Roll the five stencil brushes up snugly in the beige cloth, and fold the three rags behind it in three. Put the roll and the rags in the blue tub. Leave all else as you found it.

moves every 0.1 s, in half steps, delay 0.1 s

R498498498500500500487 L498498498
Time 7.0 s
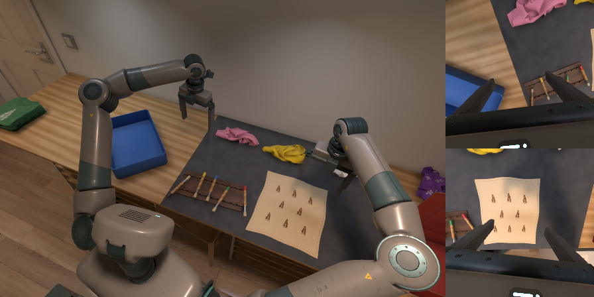C547 R594679373500600500585500448128e598626289 L478675446500600500585500448128e399622418

R484504500502496500500
R466512502502488498482
R439522503504482498500
R419530505504478498487
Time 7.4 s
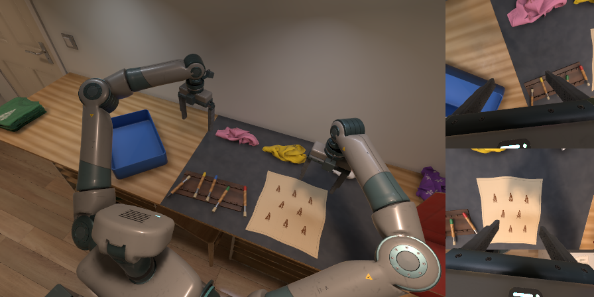C547 R591680373500600501587500451102e598627289 L478675446500600500585500448128e399622417

R401538505504478498500e496500514
R386544508504478498487e492496521
R376548509506478499500e489494529
R370550508506478499487e486494537
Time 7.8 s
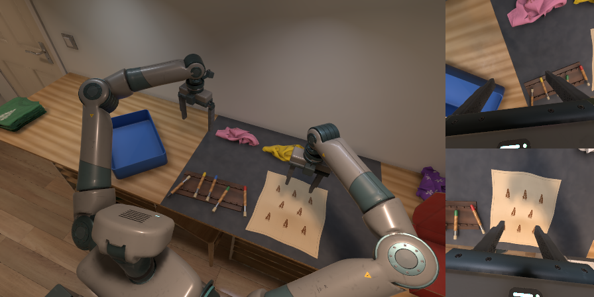C547 R575687375502600503592500462076e597627290 L478675446500600500585500448128e399622418

R372552508506478501500e483496544
R374554508504476500487e480498552
R382552509504476500500e480500556
R392550508504476500500e480500556
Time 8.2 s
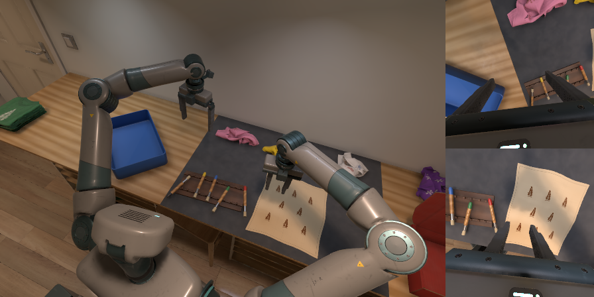C547 R555696376502600506597500474050e595625296 L478675446500600500585500448128e399622418

R411546508506480501500
R431546507504484500495
R447544506504488500500
R455544505504488500500
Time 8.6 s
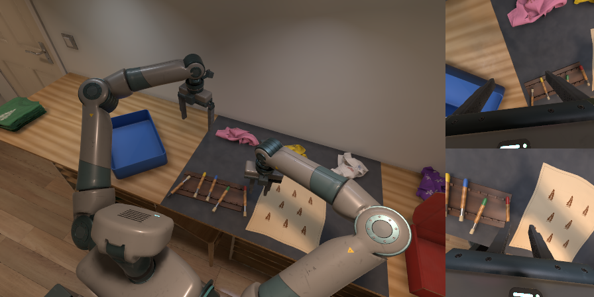C547 R541704378502600509599500485045e591625304 L478675446500600500585500448128e399622418

R461542506504490500500
R465540506504490500495
R469536507504490500500
R474530503504490500500e493510523
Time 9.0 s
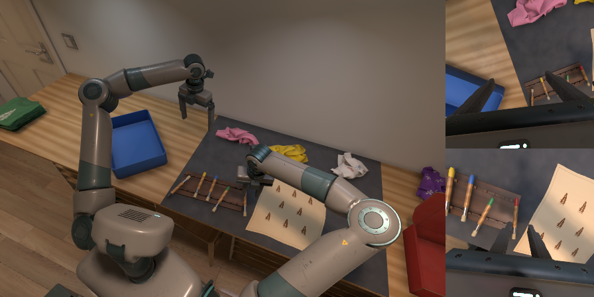C547 R535711379501599511600500490040e590627310 L478676446500600500585500448128e399622418

R482522502502492500500
hold
R494504499
hold
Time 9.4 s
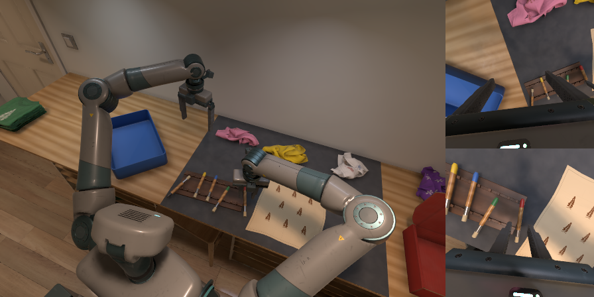C547 R532714380501599512600500495040e589628313 L478675446500600500585500448128e399622418

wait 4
R500498496
hold
hold
hold
R500506498502500500497
R500516500
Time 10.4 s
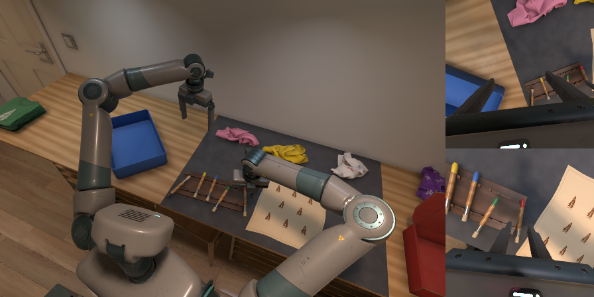C547 R532714380501599512600500495040e589628313 L478675446500600500585500448128e399622418

R500530500
R500538502500500500497
R500544502
R500544504
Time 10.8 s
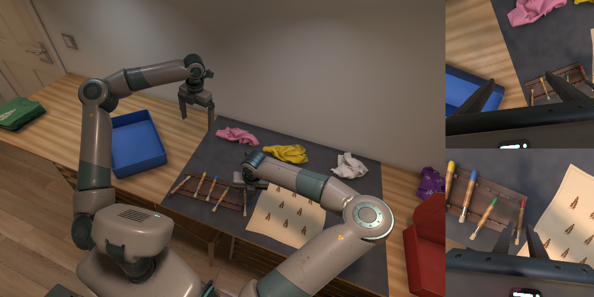C547 R532718380501599512600500495034e590630314 L478675446500600500585500448128e399622418

R500538504e500518518
R500532502
R500520500
R498510498500500500497
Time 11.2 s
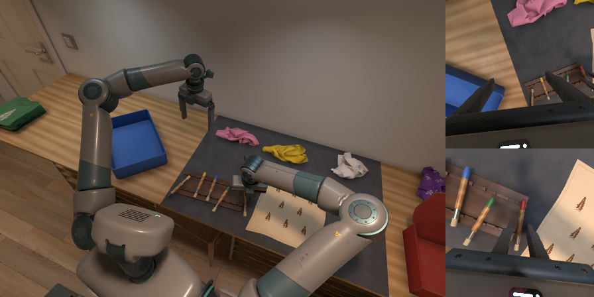C547 R532725381501599512600500495034e590633317 L478676446500600500585500448128e399622418

R498502498500500500497
hold
hold
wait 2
R500498498500500500496
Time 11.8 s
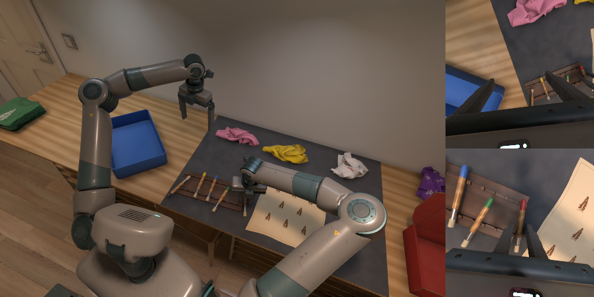C547 R532726381501599512600500495031e590634317 L478675446500600500585500448128e399622418

hold
R500498498500500500496
hold
R500500498500500500496
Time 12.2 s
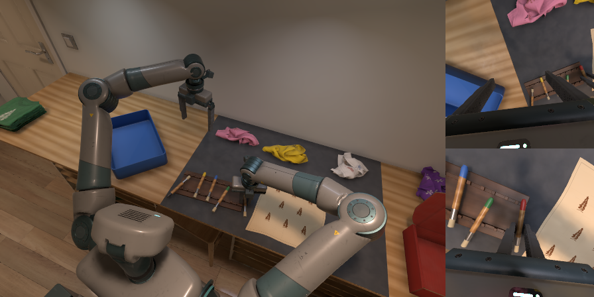C547 R532726381501599512600500495023e590634317 L478675446500600500585500448128e399622418

hold
R498498498502500500496
R498498498
R498498498500500500496
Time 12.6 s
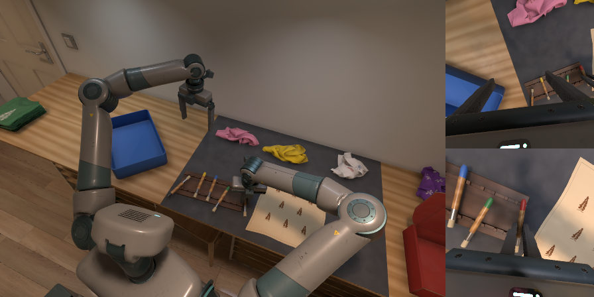C547 R532727381501599512600500495015e590634317 L478675446500600500585500448128e399622418

hold
R500498498500500500497
hold
R500498498500500500497
R500498498500500500497
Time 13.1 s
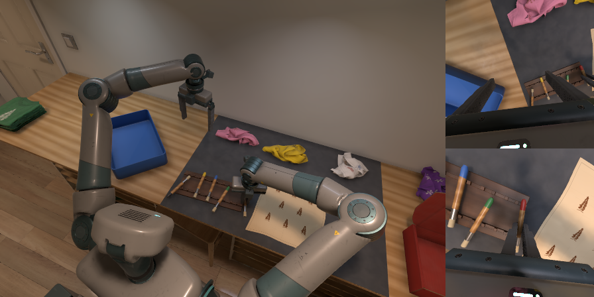C547 R532726381501599512600500495013e590634317 L478675446500600500585500448128e399622418

R500498498500500500497
R498498498500500500497
R498498498500500500497
R498498498500500500497
R500498498500500500497
R502490498500500500497
R502478496500500500497
R505466494502500500497
R507460495502500500497
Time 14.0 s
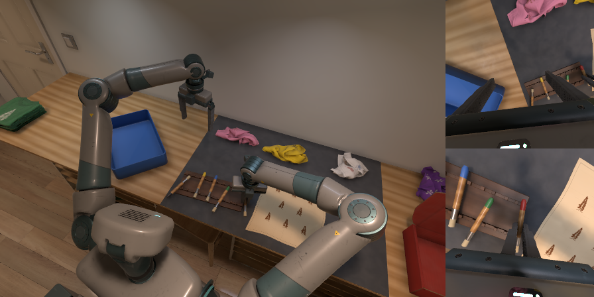C547 R532725381500599512600500495013e590633317 L478676446500600500585500448128e399622418

R507460493500500500497
R509464493500502500497
R513474491500514500497e498486486
R517486488498530502497e498486486
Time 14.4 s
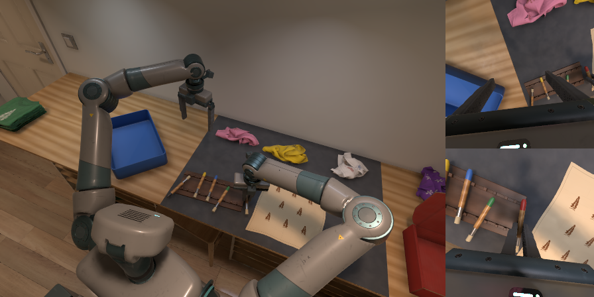C547 R533719380500599512600500494013e591631314 L478675446500600500585500448128e399622418

R522494486498542502497
R526498485498546502497
R530498483498548502497
R532498481498548504497
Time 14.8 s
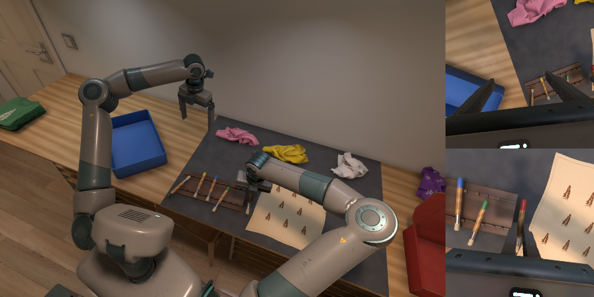C547 R536718379502599511597501476013e591629311 L478675446500600500585500448128e399622418

R532498481498550504497
R534500480498548504497e509494475
R536498480500548502497
R536498480500548502497
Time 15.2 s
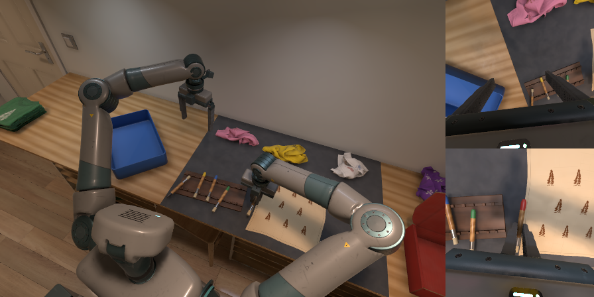C547 R541718376503600509587502450013e592628307 L478675446500600500585500448128e399622418

R537498478498548502497
R539498478498550502497
R541498478498550502497
R541498478498548504497e509498473
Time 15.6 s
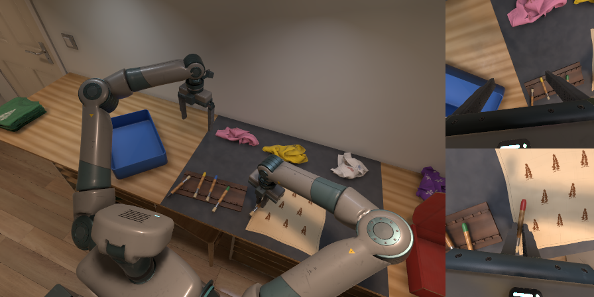C547 R548718373504600507570503429013e594627302 L478675446500600500585500448128e399622418

R541498478498548504497e509496471
R541498478498548504497
R539498478498548502497
R539500478498548502497
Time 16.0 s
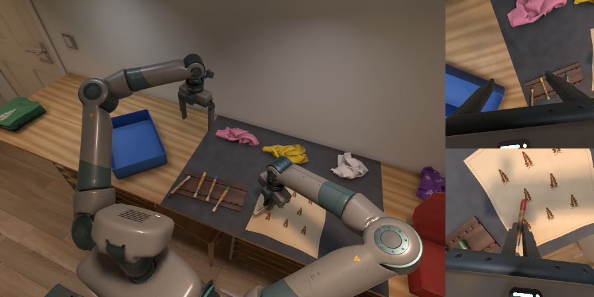C547 R554718370503600505548503412013e596627297 L478675446500600500585500448128e399622418

R539500478498550502497
R538500480500550502497
R536498480500548502497
R534498480498548502497e519520476
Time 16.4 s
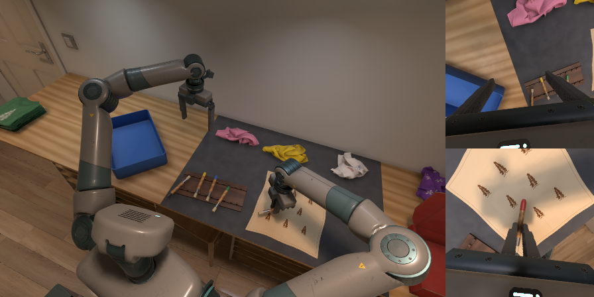C547 R561718367503600503522503403013e597627292 L478675446500600500585500448128e399622418

R532498481498548504497e518524480
R532498483498548504497e518522480
R530500483498548502497e518524482
R528500483498548502497e520528482
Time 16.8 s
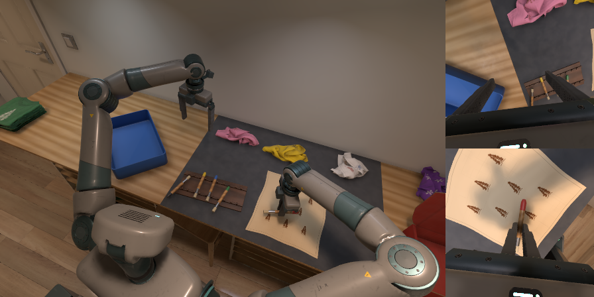C547 R567718364502600502495502400013e600630288 L478675446500600500585500448128e399622418

R524500484498550502497
R522500486498546502497
R517506488500534502497
R511512491500518502497
